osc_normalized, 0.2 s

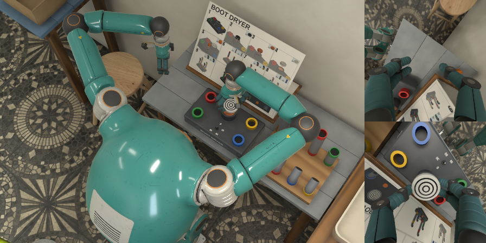R 418 -36 158, -2 1 -100, -79 62 2, 46, tips 0 -32 144, 12 33 146, -12 31 146. L 412 288 152, -1 -2 -100, 86 52 -2, 57, tips 0 38 146, 12 -36 146, -12 -36 147. Base. Camera -292 -485 1701, 31 32 -89, 63 -77 -6

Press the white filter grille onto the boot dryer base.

[0.026, 0.049, -0.092, -0.007, 0.001, -0.019, 0.49, 0.000, 0.000, 0.000, 0.000, 0.000, 0.000, 0.000, 0.000, 0.000, 0.000, 0.000, 0.000, 0.000, 0.000, 0.000, 0.09, 0.000, 0.000, 0.000, 0.000, 0.000, 0.000, 0.000, 0.000, 0.000, 0.000, 0.000, 0.000]
